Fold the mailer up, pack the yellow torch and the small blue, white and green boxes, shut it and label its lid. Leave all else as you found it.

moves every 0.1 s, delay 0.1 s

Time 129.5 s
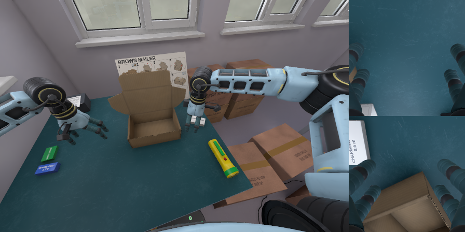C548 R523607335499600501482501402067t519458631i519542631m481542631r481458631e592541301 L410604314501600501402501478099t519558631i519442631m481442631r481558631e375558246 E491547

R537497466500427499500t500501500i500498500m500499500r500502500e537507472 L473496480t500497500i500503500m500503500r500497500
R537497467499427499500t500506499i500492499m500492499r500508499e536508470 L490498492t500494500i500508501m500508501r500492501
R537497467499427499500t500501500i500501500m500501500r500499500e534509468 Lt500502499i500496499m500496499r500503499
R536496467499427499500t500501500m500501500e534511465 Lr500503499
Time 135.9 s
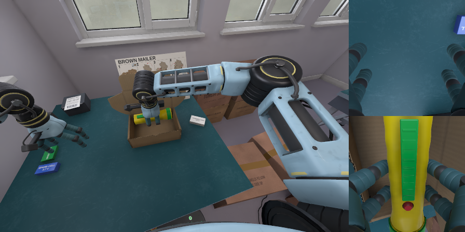C548 R475601340492594533479466592035t519475630i519527631m481526631r481475630e554539310 L398603306500600500402500479093t519555631i519445632m481445632r481555631e373556234 E491547

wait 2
R500514505
R499530510
R498543515
R498546516
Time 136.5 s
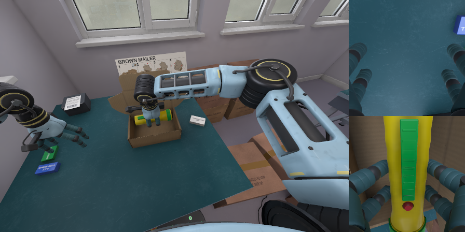C548 R475606342492594533479466592035t519475630i519527631m481526631r481475630e554541310 L398603306500600500402500479093t519555631i519445632m481445632r481555631e373556234 E491547

R498542514 L501499499
R498537511
R499529509
R499524507
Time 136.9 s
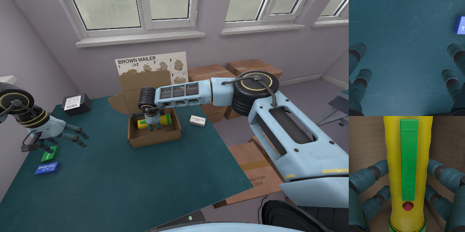C548 R474620346493594533479467592035t519475630i519527631m481526631r481475630e551549311 L398603306500600500402500479093t519555631i519445632m481445632r481555631e373556234 E491547

R499520506
R500518504
R500512503
hold
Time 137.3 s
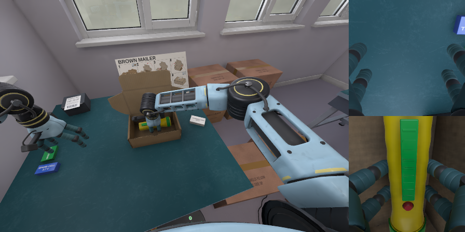C548 R473627348493594533479466592035t519475630i519527631m481526631r481475630e549553311 L398603306500600500402500479093t519555631i519445632m481445632r481555631e373556234 E491547

hold
R501500499
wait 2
Rt500508498i500485496m500486496r500513496
R501497499t500501500i500501500m500501500r500501500
R502490496t500498500i500502500m500502500r500498500
